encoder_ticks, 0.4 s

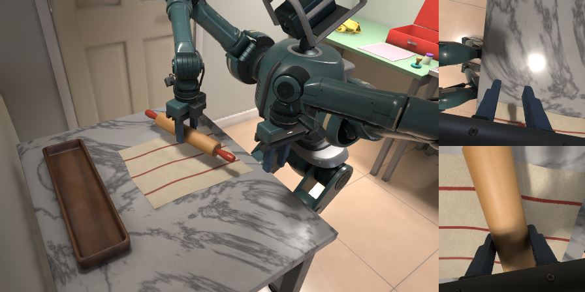R joints 133 15 -122 104 -51 68 -41, 396 -41 66, 0 -1 -100, -94 -33 1, 45. L joints 148 58 -121 132 -57 87 -26, 298 219 110, 1 0 -100, 100 -1 1, 32. Torso joints 262. Base. Camera 748 624 595, -46 -65 -60, -84 54 6
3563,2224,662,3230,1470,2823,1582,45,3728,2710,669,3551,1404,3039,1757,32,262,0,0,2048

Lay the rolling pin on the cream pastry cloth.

3567,2153,643,3226,1497,2764,1798,35,3729,2711,669,3552,1404,3039,1758,32,262,0,0,2048
